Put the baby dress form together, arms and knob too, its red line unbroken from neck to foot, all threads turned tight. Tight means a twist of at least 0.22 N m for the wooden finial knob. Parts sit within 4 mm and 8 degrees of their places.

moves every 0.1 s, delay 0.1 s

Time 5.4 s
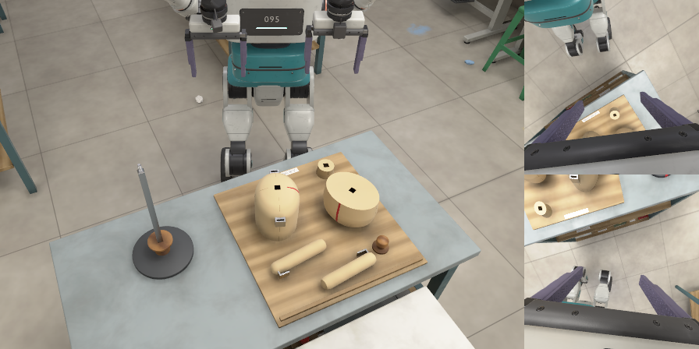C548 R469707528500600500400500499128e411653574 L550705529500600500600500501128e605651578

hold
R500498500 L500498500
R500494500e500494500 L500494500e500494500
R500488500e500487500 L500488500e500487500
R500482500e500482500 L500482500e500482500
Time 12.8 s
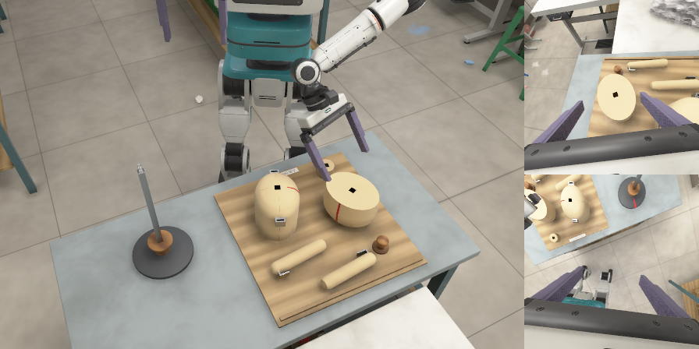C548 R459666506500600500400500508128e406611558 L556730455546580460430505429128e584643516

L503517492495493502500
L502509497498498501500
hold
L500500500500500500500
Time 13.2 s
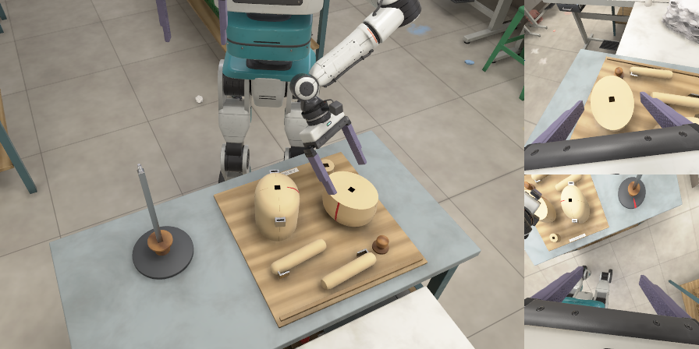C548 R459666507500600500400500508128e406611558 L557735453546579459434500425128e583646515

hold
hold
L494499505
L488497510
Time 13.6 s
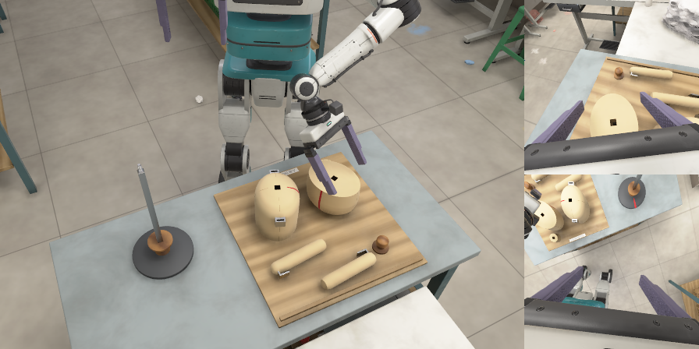C548 R459666506500600500400500508128e406611558 L556734454546579460435500424128e582646515

L480497518
L477499524
L481501520
L489502512
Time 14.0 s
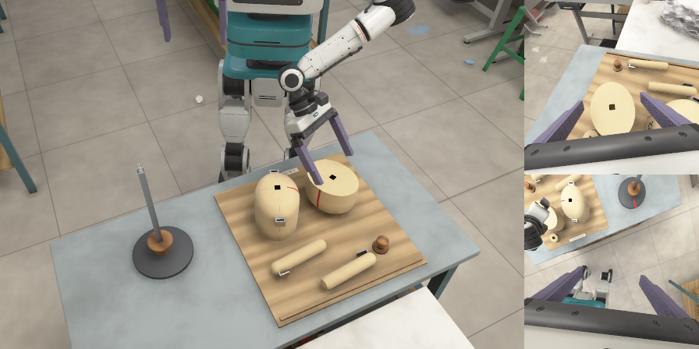C548 R459666507500600500400500508128e406611558 L547734462546579459434500425128e578645514

L495503505501500500500
hold
hold
hold
L501504500
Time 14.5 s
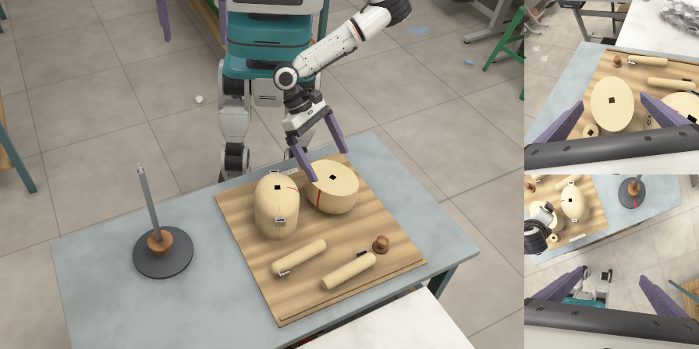C548 R459666507500600500400500508128e406611558 L546734464546579460434500425128e577646514

L502509499
L502513499
L502516499
L503519498
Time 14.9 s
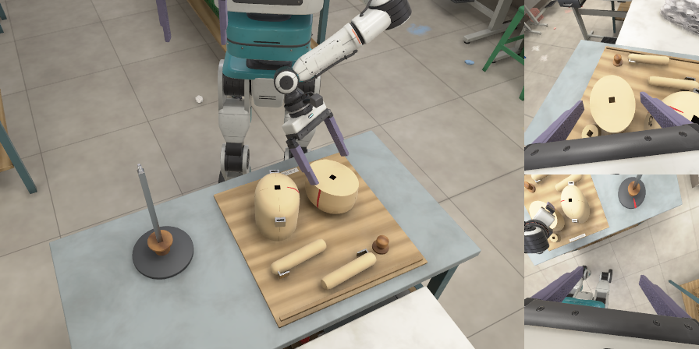C548 R459666507500600500400500508128e406611558 L547740463547579460434500424128e576649513

L504521496
L506526494
L508530493e503526497
L508528494
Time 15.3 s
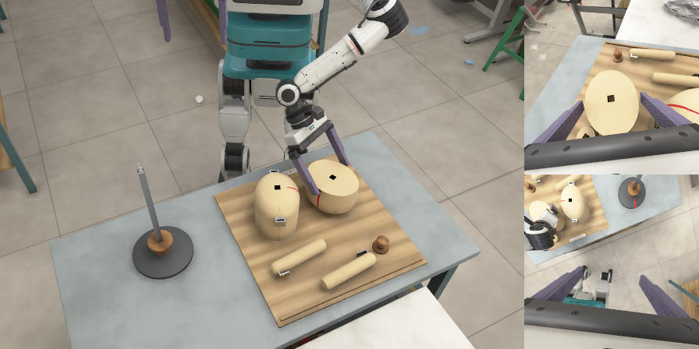C548 R459666507500600500400500508128e406611558 L549749461547579460435501424128e576657512

L506523495
L504516496499500500500
L503510498
L501505499
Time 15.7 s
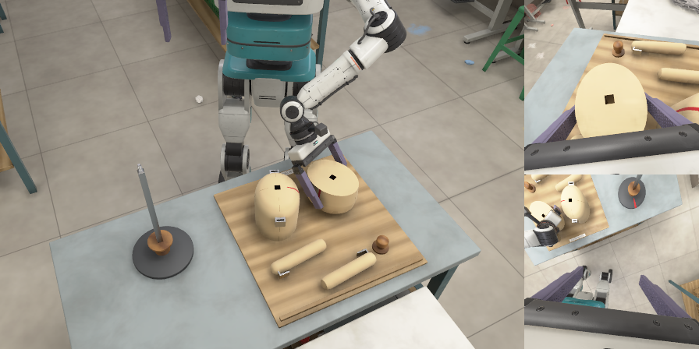C548 R459666507500600500400500508128e406611558 L551758459547579460435500424128e576663511

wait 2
L500500500500500500460
L500500500500500500460
L500500500500500500460
hold
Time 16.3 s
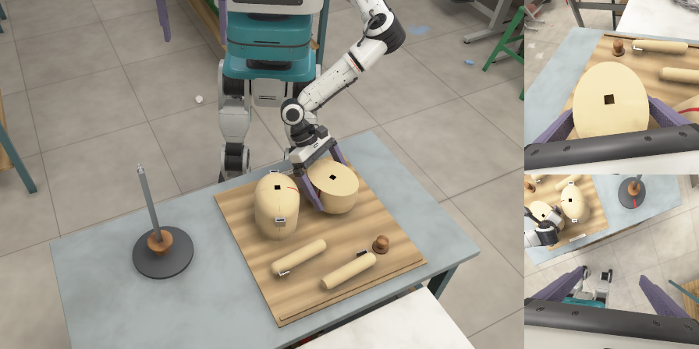C548 R459666507500600500400500508128e406611558 L552759459547579460435500424128e576663511

hold
L500500500500500500490
L500499500500500500490
L500495500500500500490
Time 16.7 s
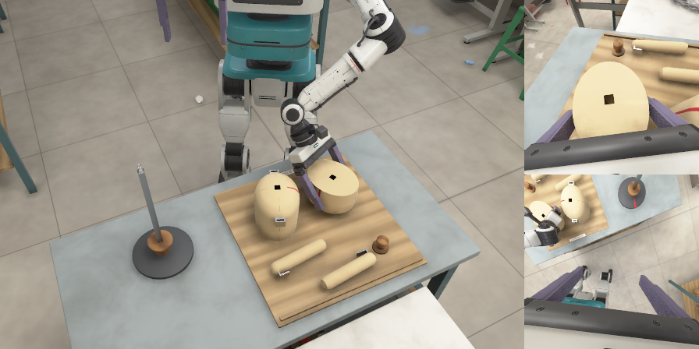C548 R459666506500600500400500508128e406611558 L552759459547579460435500424121e576663511

L500490500
L500482500
L500477500
L500478500
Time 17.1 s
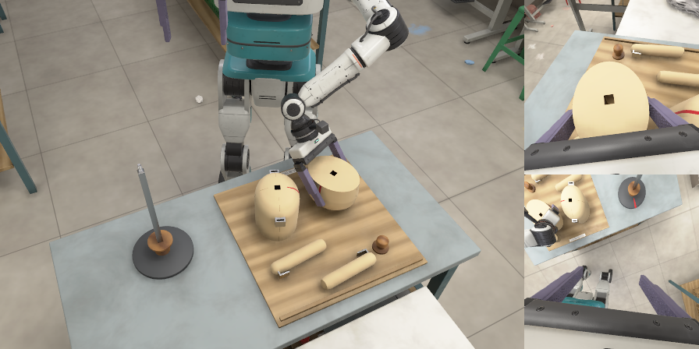C548 R459666506500600500400500508128e406611558 L552752459547579459434500424120e578659512

L500483500
L500491500
L500497500
hold
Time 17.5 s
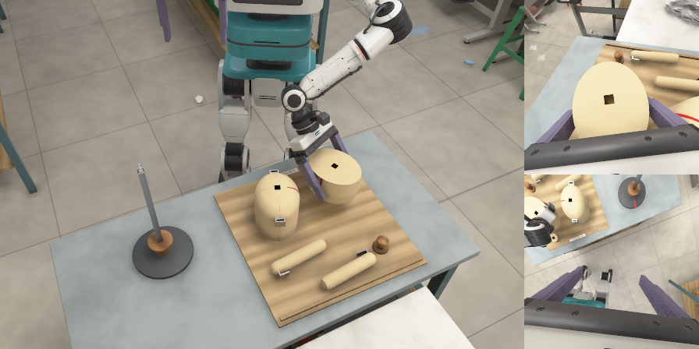C548 R459666506500600500400500508128e406611558 L552748459547579460435500424120e579656512

hold
L501493499
L503485496500501500500
L505472492500504500500
L507460489500508500500
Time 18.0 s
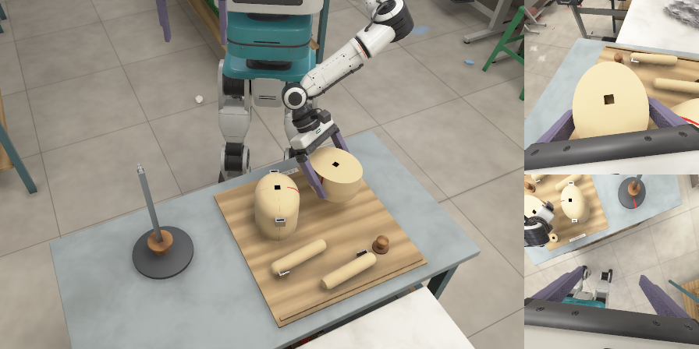C548 R459666506500600500400500508128e406611558 L553741457546579458432500426120e582652513

L508450485500517500500e529467515
L508446483500527500500e541466523
L508444483501531500500e546472528
L508443483500532500500e546480531
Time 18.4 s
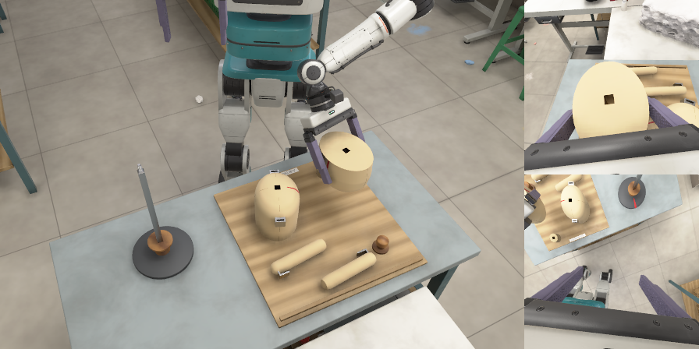C548 R459666506500600500400500508128e406611558 L556721451531579447414500450120e599639523

L507443483500532500500e542486532
L506444484500532500500e536492530
L506444484500532500500
L507444485500532499500
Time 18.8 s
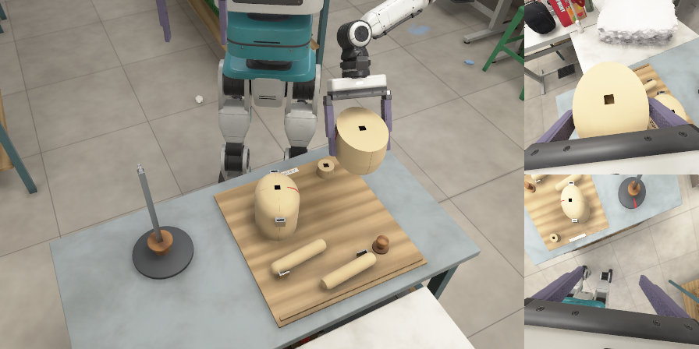C548 R459666507500600500400500508128e406611558 L559693443498579439400499502120e615635536

L507444486499532499500
L506444486499530500500
L506449488500521500500
L505455489500511499500
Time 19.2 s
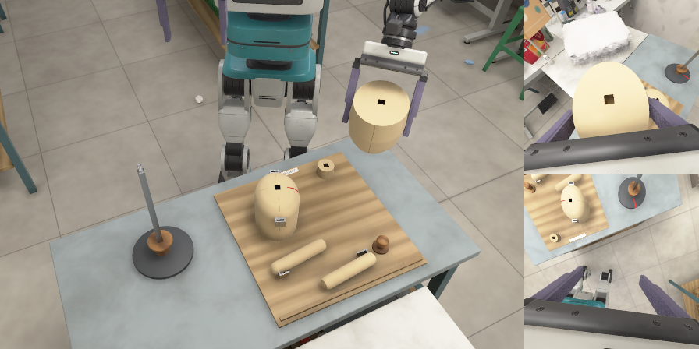C548 R459666507500600500400500508128e406611558 L562672438474579444409499540120e617635537

L504467492499504499500
L503480495499501499500
L502492498
L500497499
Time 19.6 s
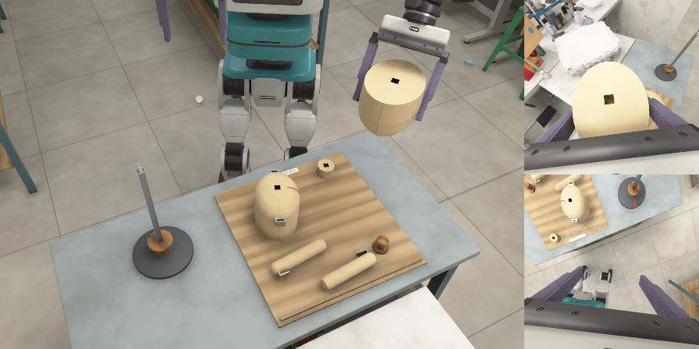C548 R459666507500600500400500508128e406611558 L564660435472579446411500546120e612632535

hold
hold
hold
B501500494
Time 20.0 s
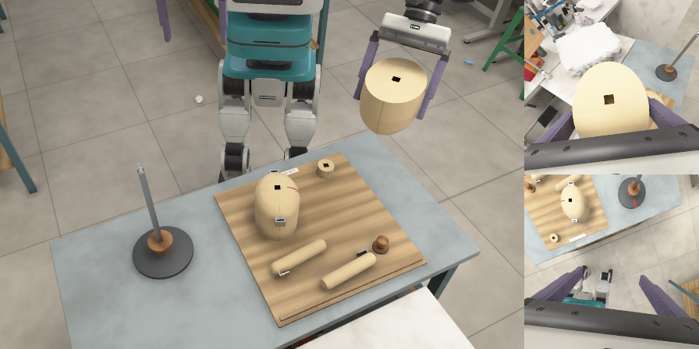C548 R459666507500600500400500508128e406611558 L564659435472579446411500546120e612632535

B504500483
B507500470
L498500499 B510500458
R498500500 B512499448
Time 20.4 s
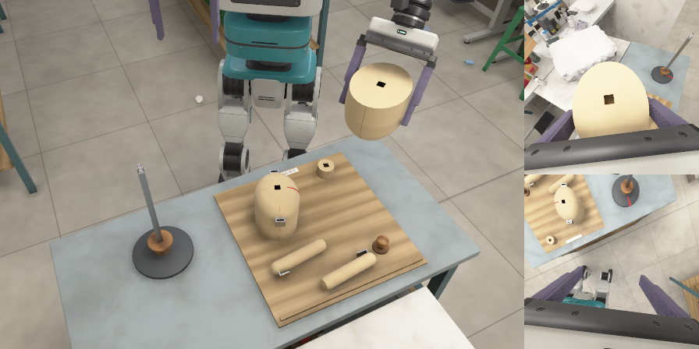C548 R451666508500600500401500517128e402611564 L549659428467579448416500554120e606632524

L498500500 B514499440
B516499434
B517499428
B518499425
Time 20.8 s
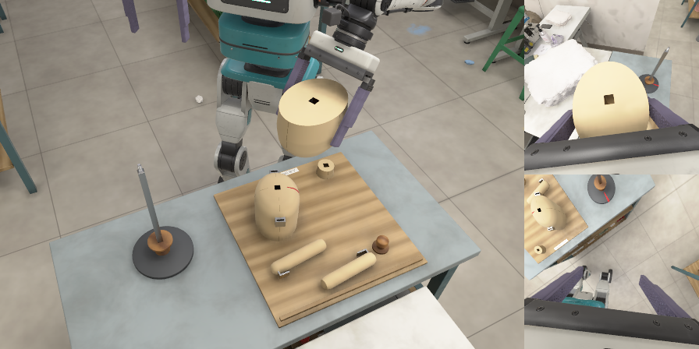C548 R428666516500600500408500539128e394611579 L505660415456579457430500572120e586632499

B518499425
R500500501 B517499426
B516499429
R500500501 B516499434
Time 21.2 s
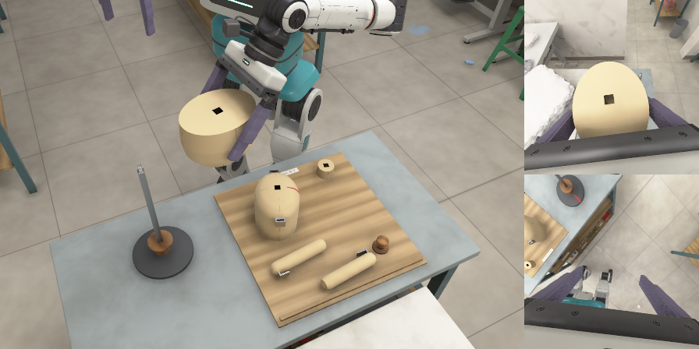C548 R408666529500600500419500558128e390611598 L461660413448579468448500585120e558632476

B514499442
B512499450
B509499460
B506500472
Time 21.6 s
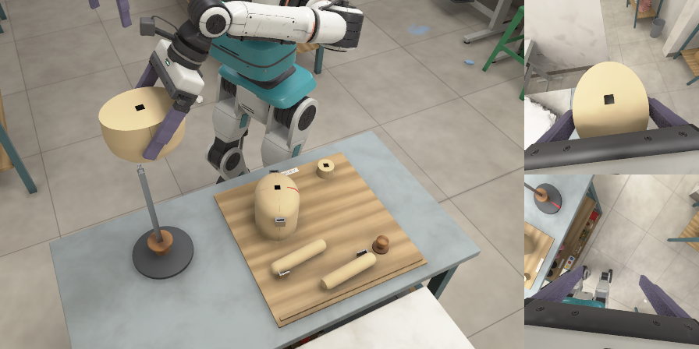C548 R398666538500600500427500569128e389611612 L435660416444579475460500591120e536632464

R501500499 L502499500 B504500485
L504499499
hold
R501499500
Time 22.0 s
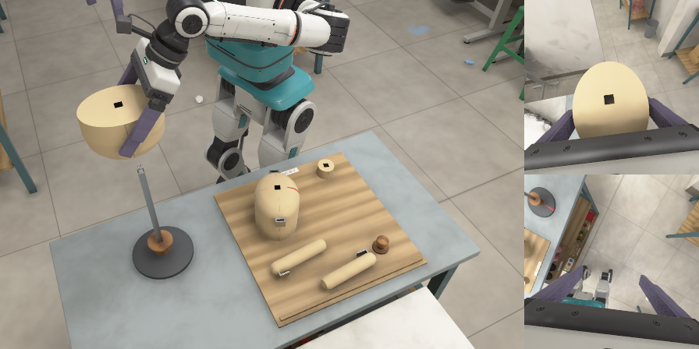C548 R396666539500600500429500570128e389611613 L431660417443579477462500592120e532632463

hold
hold
hold
hold
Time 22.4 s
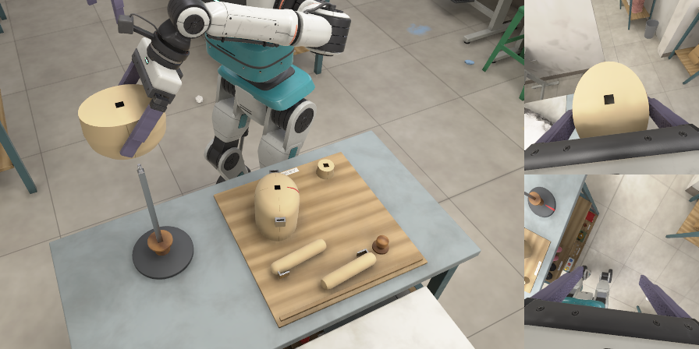C548 R396666539500600500429500570128e389611613 L430660417444579477462500592120e532632463

L502504500
L503508501
L503510500500500501500
L503509500
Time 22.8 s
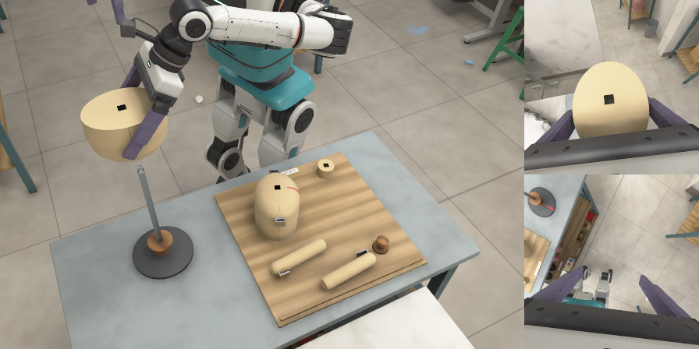C548 R396666539500600500429500570128e389611613 L431663417443579477462500592120e535634462

L503506500
hold
L500499501
hold
hold
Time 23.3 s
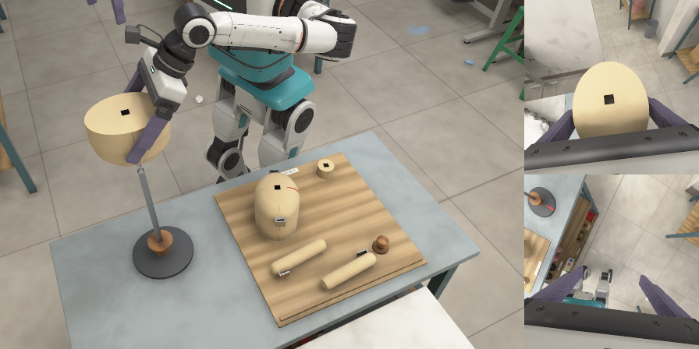C548 R396666539500600500429500570128e389611613 L432664417443579477462500592120e536635462

hold
L500505500
L499511500
L499518499
L500522499500499500500
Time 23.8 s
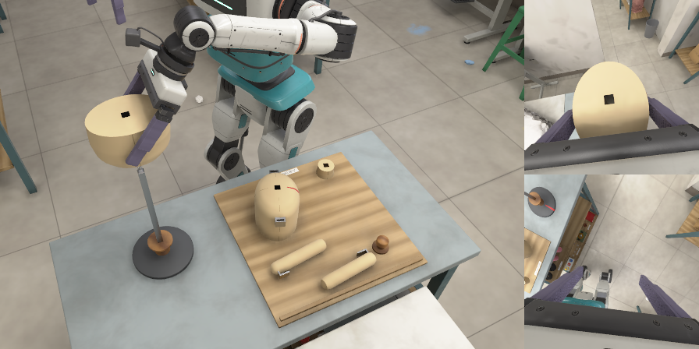C548 R396666539500600500429500570128e389611613 L432669417443579477462500592120e536636461

L500521500
L500516500
L500514500
L500514500
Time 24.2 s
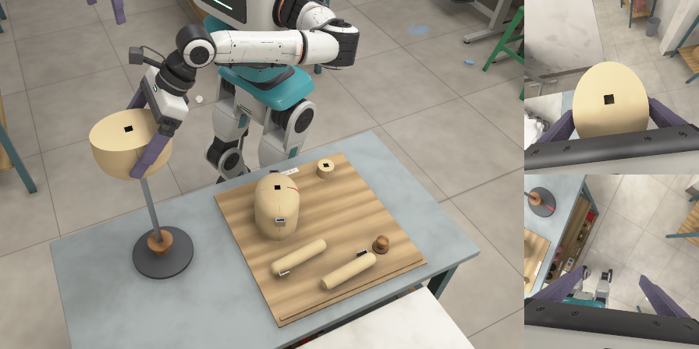C548 R396666539500600500429500570128e389611613 L431676417443579476461500592120e538640460

L500515500
L500517500
L501523500
L501531500
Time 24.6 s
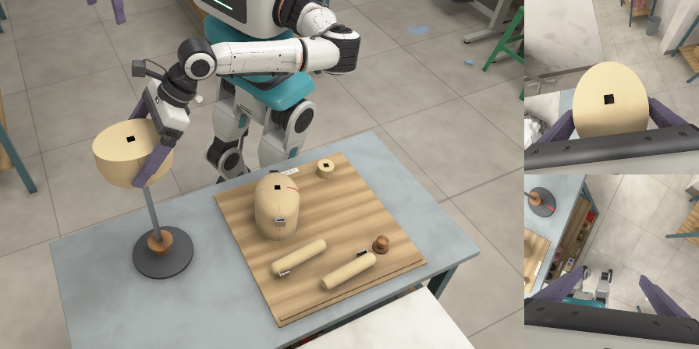C548 R396666539500600500429500570128e389611613 L431685417443579476461500592120e539643459

L500539500e505511498
L500544500e505512498
L500546500e502514497
L500547500e500515497
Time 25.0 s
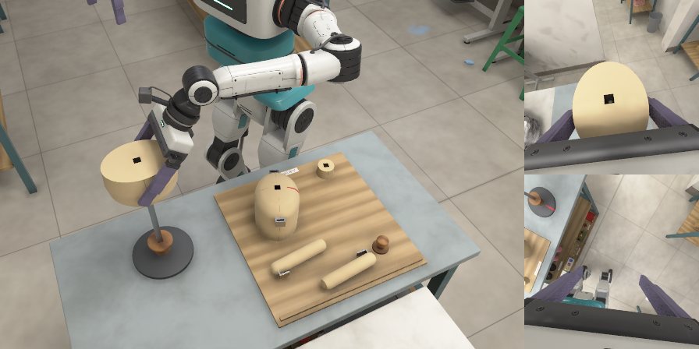C548 R396666539500600500429500570128e389611613 L432704417443579476461500592121e541648458

L500547500e499516497
L500547500e496515497
L500546500e497515498
L500546500e495516498
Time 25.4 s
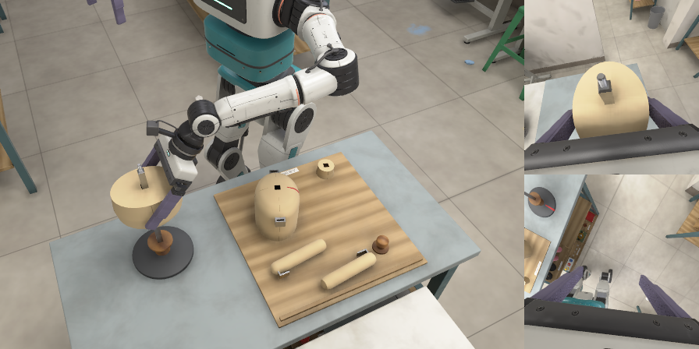C548 R397666540500600500429500570128e389611613 L432725417443579476461500592121e539655457

L500544499e493515498
L501537500e492514498
L501528500e494510499
L500520499
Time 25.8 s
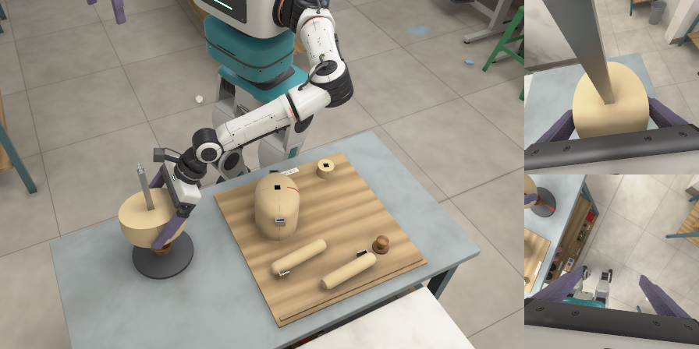C548 R396666539500600500429500570128e389611613 L432741417443579476461500592121e536661456

L500512499
L501508500
L501505500
hold
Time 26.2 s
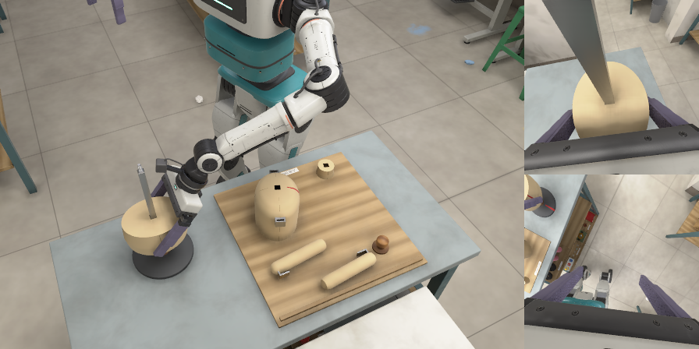C548 R396666539500600500429500570128e389611613 L432746417443579476461500592120e535663456

hold
hold
hold
L500500499500500500510
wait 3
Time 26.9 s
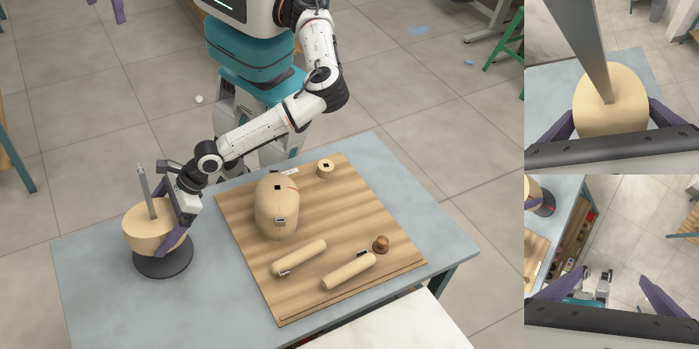C548 R396666539500600500429500570128e389611613 L432746416443579476461500592128e535663456

L502497502
L506491503
L514481506
L522470509
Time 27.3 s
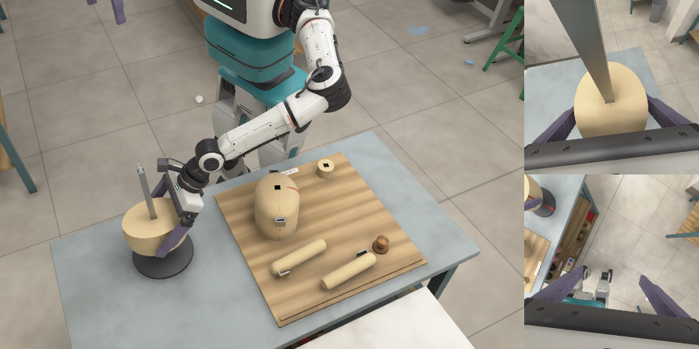C548 R396666539500600500429500570128e389611613 L435742418443579476461500592128e540661456

L529465512500503500500
L533467514500508499500
L533476514501516498500
L531484514501524498500
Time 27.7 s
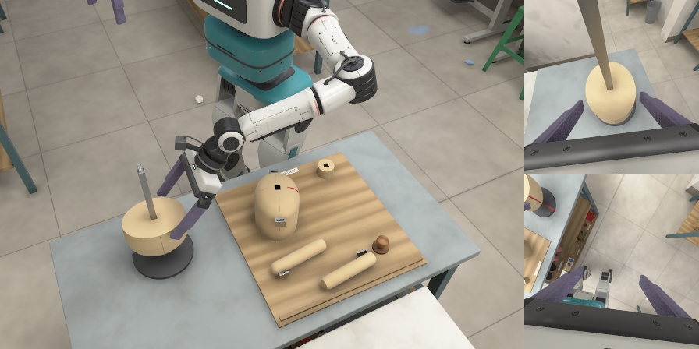C548 R396666540500600500429500570128e389611613 L447729423442579480469501595128e557659460

L530490514501529498500
L534492516501533497500
L540492519500538497500
L544494520499542497500
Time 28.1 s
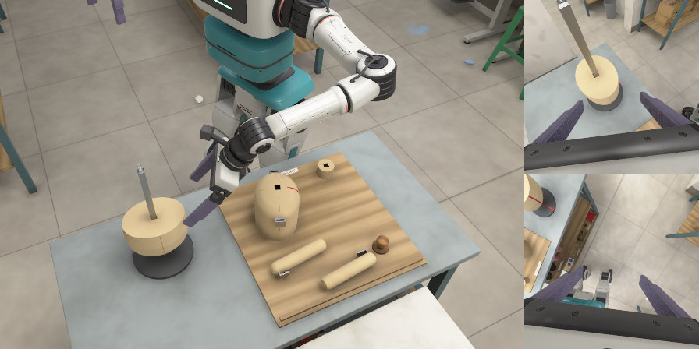C548 R396666539500600500429500570128e389611613 L464724430443582512522501598128e564661463

L546498519499542497500
L547501518499542497500
L549503517499542496500
L550505514498542497500
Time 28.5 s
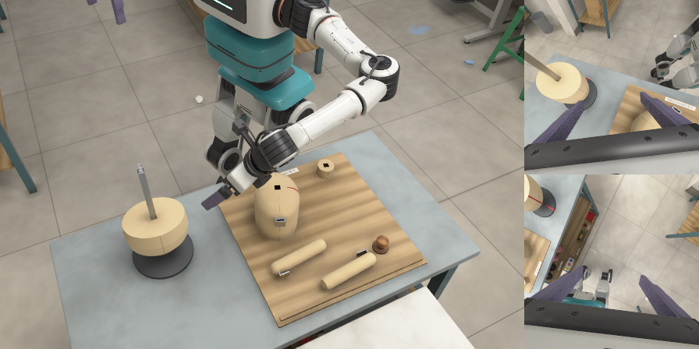C548 R396666539500600500429500570128e389611613 L482724438460584538570501571128e563662463

L550507511497542497500e492496497
L548508507497537498500
L544508504498530498500
L533510503499519498500
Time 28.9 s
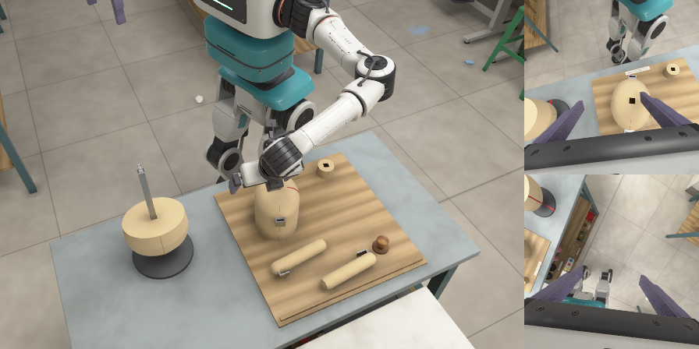C548 R396666539500600500429500570128e389611613 L505727442491586550599501516128e563661463

L518511502499509499500
L508508501500503499500
hold
L500501500
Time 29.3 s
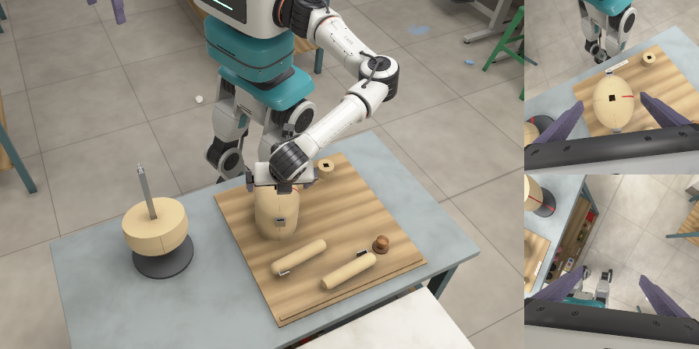C548 R396666539500600500429500570128e389611613 L510730443496587550600500508128e564662463

hold
hold
L500503501
L499508502
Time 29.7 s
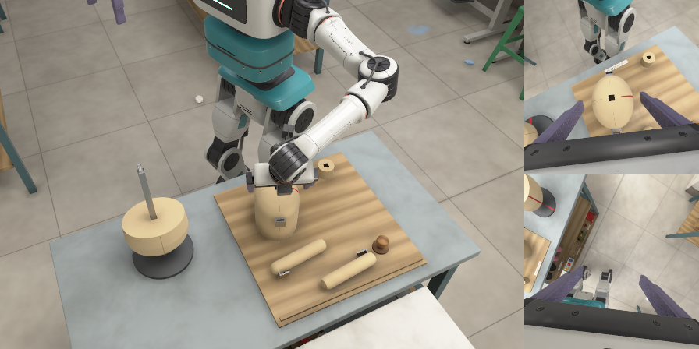C548 R396666539500600500429500570128e389611613 L510731443496587550600500508128e564662463

L500514504
L500520505
L500526507500500501500
L499530508
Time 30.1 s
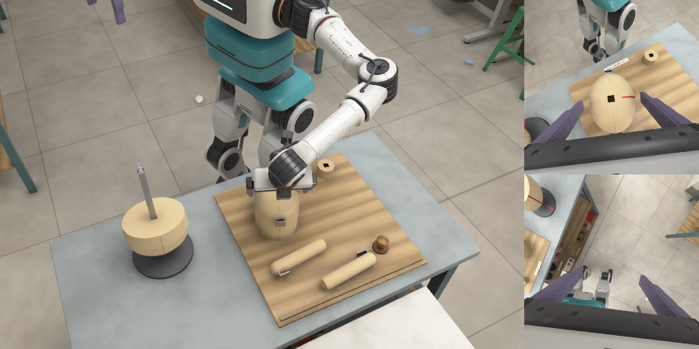C548 R396666539500600500429500570128e389611613 L510741446496587550600500508128e565664463

L499529507
L499525507
L499519505
L500513503
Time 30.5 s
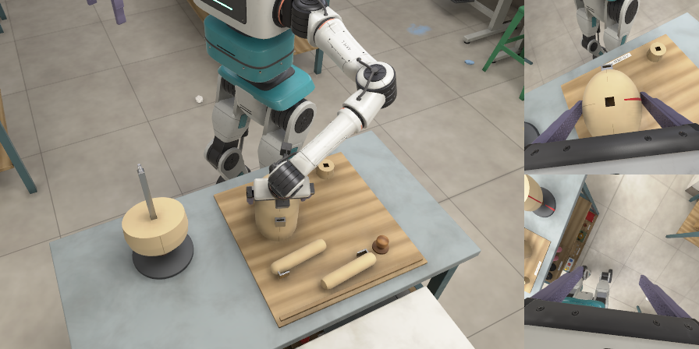C548 R396666539500600500429500570128e389611613 L510750448496586550600500508128e564667463

L500507502
hold
L500500500
L500500500500500500460
L500500500500500500460
